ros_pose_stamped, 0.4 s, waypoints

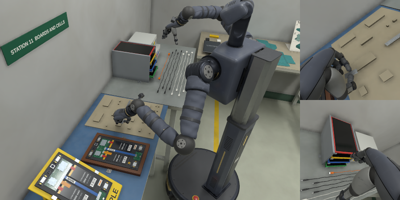R 505 -38 378, 0 0 -100, 100 0 0, 96, tips 15 -12 123, 21 106 124, 4 106 125, -13 107 122, -28 104 102. L 367 458 45, 8 -11 -99, -88 -48 -2, 2, tips 18 -34 106, 19 -56 108, 6 -45 64, -10 -43 57, -22 -41 52. Base. Camera -428 1020 957, 57 -55 -61, -67 -74 5
right_pose: {position: {x: 0.5045, y: -0.0378, z: 0.3784}, orientation: {x: -0.707, y: -0.707, z: 0.000, w: 0.001}}
right_gripper: {position: 0.0960}
right_thumb: {thumb_x: 0.0149, thumb_y: -0.0120, thumb_z: 0.1231}
right_index: {index_x: 0.0211, index_y: 0.1056, index_z: 0.1242}
right_middle: {middle_x: 0.0039, middle_y: 0.1063, middle_z: 0.1253}
right_ring: {ring_x: -0.0126, ring_y: 0.1067, ring_z: 0.1216}
right_little: {little_x: -0.0282, little_y: 0.1044, little_z: 0.1022}
left_pose: {position: {x: 0.3666, y: 0.4578, z: 0.0450}, orientation: {x: 0.857, y: -0.511, z: 0.066, w: 0.027}}
left_gripper: {position: 0.0017}
left_thumb: {thumb_x: 0.0175, thumb_y: -0.0339, thumb_z: 0.1065}
left_index: {index_x: 0.0186, index_y: -0.0564, index_z: 0.1085}
left_middle: {middle_x: 0.0064, middle_y: -0.0448, middle_z: 0.0641}
left_ring: {ring_x: -0.0104, ring_y: -0.0425, ring_z: 0.0571}
left_little: {little_x: -0.0216, little_y: -0.0408, little_z: 0.0521}
base: {forward: 0.0000, left: 0.0000, turn_left: 0.000}

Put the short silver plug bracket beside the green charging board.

right_pose: {position: {x: 0.5045, y: -0.0378, z: 0.3784}, orientation: {x: -0.707, y: -0.707, z: 0.000, w: 0.000}}
left_pose: {position: {x: 0.2265, y: 0.5117, z: 0.0443}, orientation: {x: 0.873, y: -0.482, z: 0.067, w: 0.026}}
left_gripper: {position: 0.0000}
left_thumb: {thumb_x: 0.0177, thumb_y: -0.0379, thumb_z: 0.1045}
left_index: {index_x: 0.0186, index_y: -0.0526, index_z: 0.1058}
left_middle: {middle_x: 0.0064, middle_y: -0.0448, middle_z: 0.0640}
left_ring: {ring_x: -0.0106, ring_y: -0.0428, ring_z: 0.0569}
left_little: {little_x: -0.0207, little_y: -0.0399, little_z: 0.0526}
